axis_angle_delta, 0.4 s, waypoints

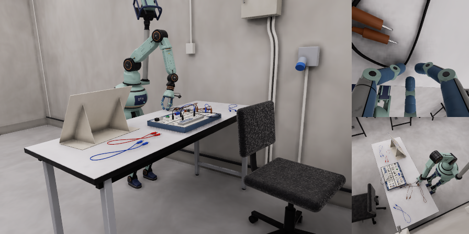R 369 -17 771, -3 -34 -94, -7 -94 34, 19, tips 0 -18 147, 15 9 147, -15 8 147. Base. Camera 1717 -1517 1174, -62 75 -23, 77 63 -3

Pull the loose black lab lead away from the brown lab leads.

position: 0.4 0.1 0.1; rotation: -0.88 0.47 -0.04 0.4; gripper: 2.0; thumb: 0.0 -0.1 0.1; index: 0.0 0.0 0.0; middle: 0.0 0.1 0.0
